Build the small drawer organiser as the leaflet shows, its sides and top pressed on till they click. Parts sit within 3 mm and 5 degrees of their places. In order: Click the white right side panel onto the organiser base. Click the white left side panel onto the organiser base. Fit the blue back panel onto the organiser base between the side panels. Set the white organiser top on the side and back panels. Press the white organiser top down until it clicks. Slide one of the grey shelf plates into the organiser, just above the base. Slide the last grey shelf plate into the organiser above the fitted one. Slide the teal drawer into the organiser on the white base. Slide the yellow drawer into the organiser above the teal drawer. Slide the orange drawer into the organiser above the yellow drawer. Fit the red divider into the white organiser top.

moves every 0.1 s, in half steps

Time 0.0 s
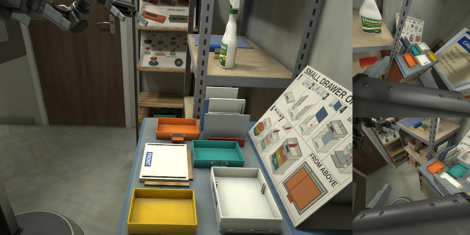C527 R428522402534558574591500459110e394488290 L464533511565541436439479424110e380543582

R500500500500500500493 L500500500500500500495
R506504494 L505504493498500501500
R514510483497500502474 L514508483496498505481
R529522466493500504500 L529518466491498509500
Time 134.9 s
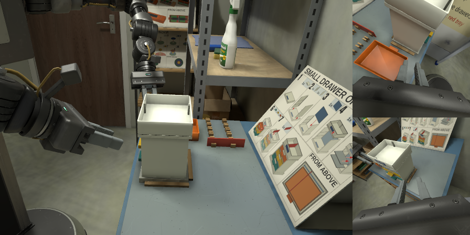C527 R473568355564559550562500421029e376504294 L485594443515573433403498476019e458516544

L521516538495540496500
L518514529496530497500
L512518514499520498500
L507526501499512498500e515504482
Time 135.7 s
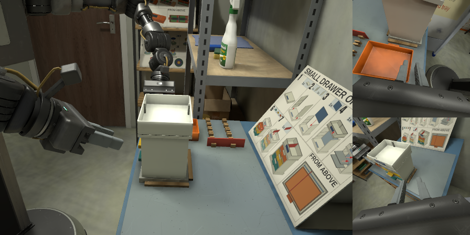C527 R473568355564559550562500421029e376504293 L489603447500570429400501501019e460519541

hold
hold
hold
L499502498
L498512492503500501500
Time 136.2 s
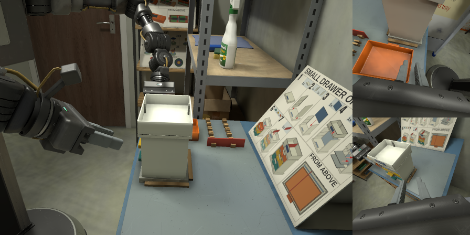C527 R473568355564559550562500421029e376504294 L489604447500570429400501501019e460519540

L496522484503498501500
L498532480
L498538480
L499530487
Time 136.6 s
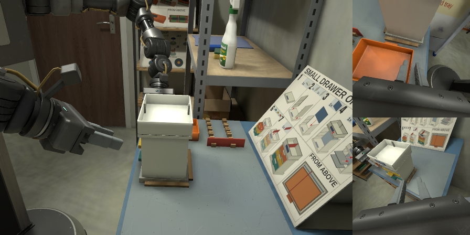C527 R473568355564559550562500421029e376504294 L488610443500571430400500500019e463522536

L500516491
L501506497500500500500
hold
hold
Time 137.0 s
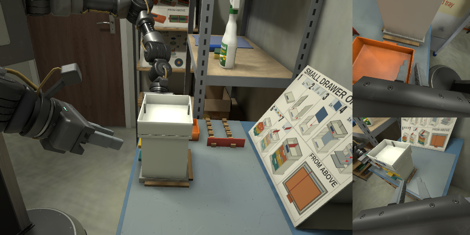C527 R473568355564559550562500421029e376504294 L488612442500571430400500500019e463524535

L500500500500500500481
hold
hold
hold
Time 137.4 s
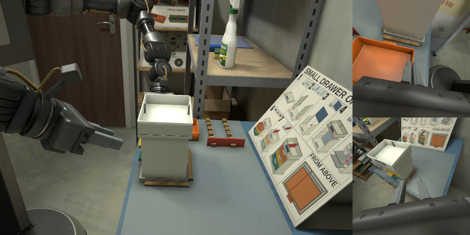C527 R473568355564559550562500421029e376504294 L488612442500571430400500500002e463524535

hold
hold
R491502509499500503503 L498484501
R480506522498502505509 L498468501
R461510542500504512500e509480509 L492458502500504500500
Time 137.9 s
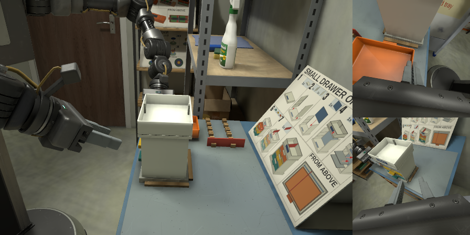C527 R471569358563561549561501421038e376504294 L488608442500571430400500500002e463522536

R447512557498506517506e514476513 L483460507500508500500
R435514573496508518500e520472519 L468466513499516503500
R428518581494506517505 L450474521500526504500
R426516582492506514500 L429472528500536504500
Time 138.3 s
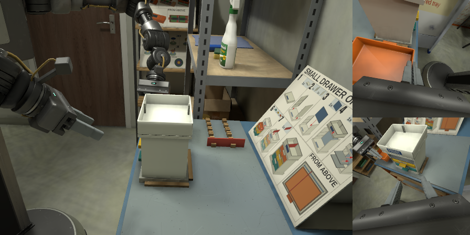C527 R457572373557569544556506418049e380499297 L480602445489571431401498514002e461518539

R428514581490504510505 L411470533501544506500
R428516581490502506500 L397468532503550505500
R426516582489502504503e558470568 L387468526502554503500
R426516582490502506500 L387472510501556502500
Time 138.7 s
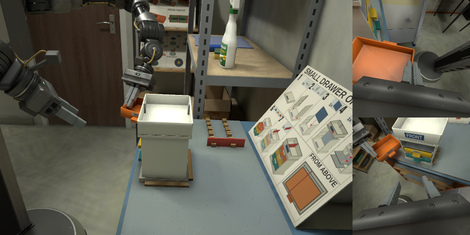C527 R444575388555574538554503416057e390494307 L462596451467571438410495543002e458514543

R427514584491502505500 L390474495500556500500e523474467
R430514584494504506500 L397476475499556498500
R430514580494506506500 L403476460496554497500
R435512573496506505500e555452657 L416478460496546497500
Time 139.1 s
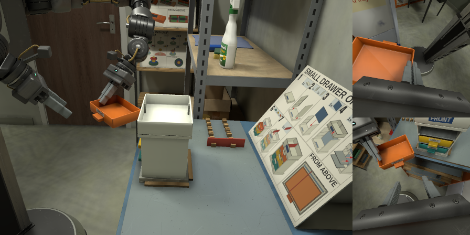C527 R428578407553578532552500414057e404486331 L438590446445571457436497577002e465509533

R443512566497506504500e540456654 L431482467496538497500
R459512550e523470620 L451488477496528497500
R475512534499504503500e513488582 L469492485497518499500
R496514518e508504539 L486496492
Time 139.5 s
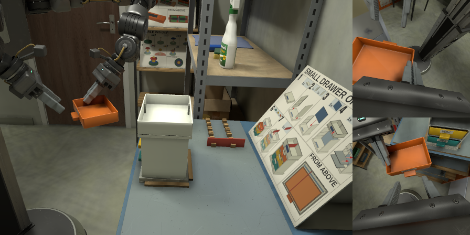C527 R421580416553579530549500413057e410480356 L429588442439571466451500587002e470507522

R506518510 L495498496
R506512503
hold
hold
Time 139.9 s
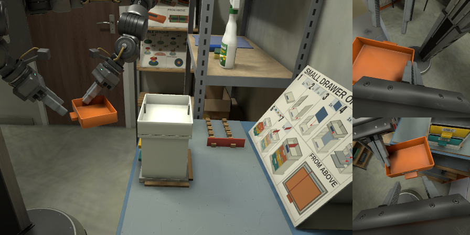C527 R422583417553580530549500413057e411482358 L429588442439571466451499587002e470507522

R498500501
R500500500
R505506502
R513516507
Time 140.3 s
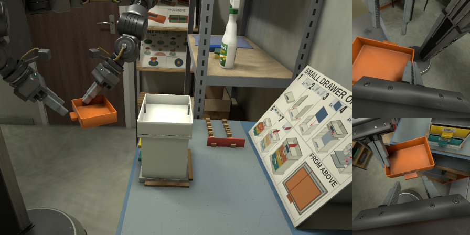C527 R423583418553579530549500413057e411483358 L429588442439571466451499587002e470507522

R517526511502498499500
R521532513
R521530509e511556478
R515520506e508548482
